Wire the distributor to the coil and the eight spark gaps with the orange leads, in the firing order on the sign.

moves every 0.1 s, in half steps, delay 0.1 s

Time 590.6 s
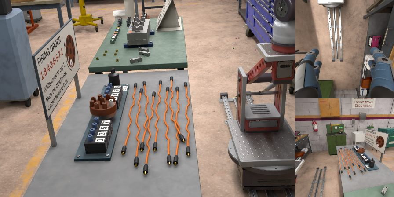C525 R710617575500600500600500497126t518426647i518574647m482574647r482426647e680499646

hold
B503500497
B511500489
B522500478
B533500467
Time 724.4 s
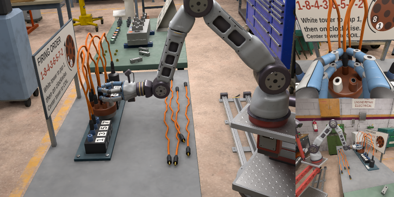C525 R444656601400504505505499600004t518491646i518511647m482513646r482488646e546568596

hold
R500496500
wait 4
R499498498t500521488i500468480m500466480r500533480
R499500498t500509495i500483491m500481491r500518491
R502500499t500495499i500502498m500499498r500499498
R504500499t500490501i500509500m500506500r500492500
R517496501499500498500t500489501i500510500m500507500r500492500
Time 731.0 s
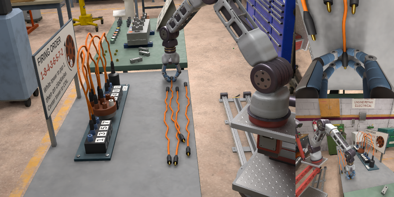C525 R522688704500600501400500505008t518488646i518512647m482516647r482485647e571568647

Rt500504498i500493497m500491497r500509497
Rt500514493i500479490m500477490r500524490
Rt500523487i500467480m500465481r500535481
R497494499t500525485i500465477m500464478r500536478
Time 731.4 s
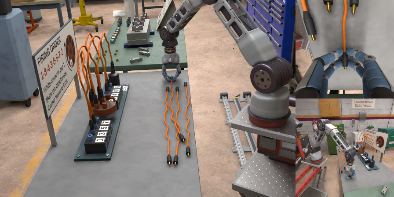C525 R522688704500600500400500505004t518490646i518511646m482514646r482487646e571568647

R491480497501498502500t500524486m500464479
R476470491501500508500
R454470483494506515500i500466478r500535479
R437474476483514525500
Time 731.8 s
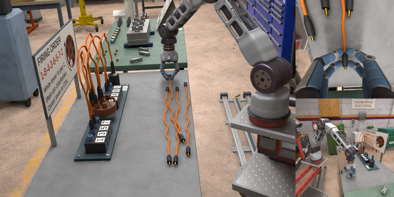C525 R518684703496600500400496505004t518490646i518510646m482513646r482488646e571567645

R427474471473522534500
R425474472467530540500
R425474470463532542500
R425472472461532542500
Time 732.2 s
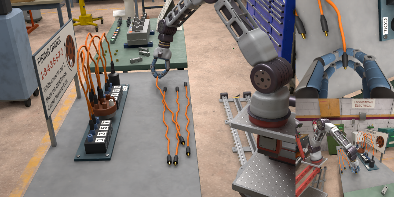C525 R503678696472595484406476524004t518491646i518510646m482513646r482488646e571567646

R427468470461530540500
R426466468459530541500
R425464466459530541500
R427464463459530541500
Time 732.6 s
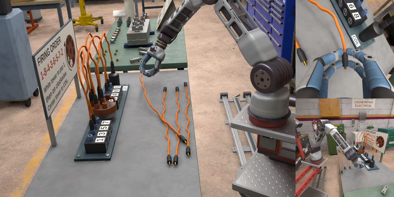C525 R486671689442576469423462551004t518491646i518510646m482513646r482488646e571569649

R429462463458530539500
R432462461458532537500
R436464458457532535500
R437466456457532535500
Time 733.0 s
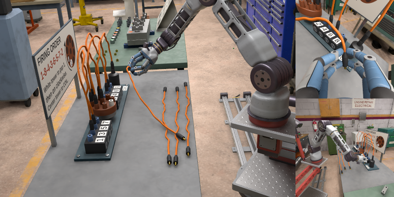C525 R471662680419547466447464577004t518490646i518510646m482513646r482488646e569570649

R441468456456534533500
R447470454456536532500
R451476453456540532500
R453486454461536528500
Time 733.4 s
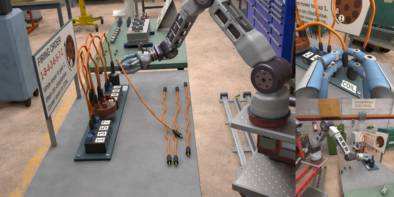C525 R459655671404518477474482595004t518490646i518510646m482513646r482488646e564571645

R454494456469528521500
R456502464479518513500
R460508475492506507500
R471508489499500504500
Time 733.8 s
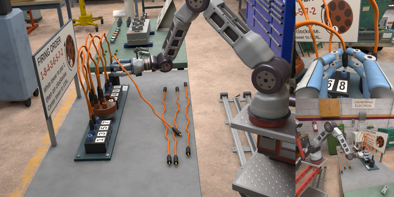C525 R450654663400502492492500600004t518491646i518510646m482513646r482488646e555573638

R486504496
hold
hold
hold
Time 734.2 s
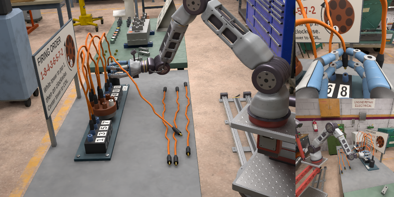C525 R447654662400500492492499600004t518491646i518510646m482513646r482488646e552576637

hold
hold
R497512499499500498500
R494522500
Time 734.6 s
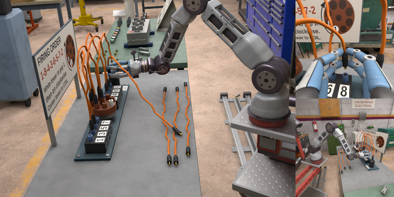C525 R447654662400501492492499600004t518491646i518510646m482513646r482488646e552576637

R494528500499500496500
R496528499
R497524499
R500522500
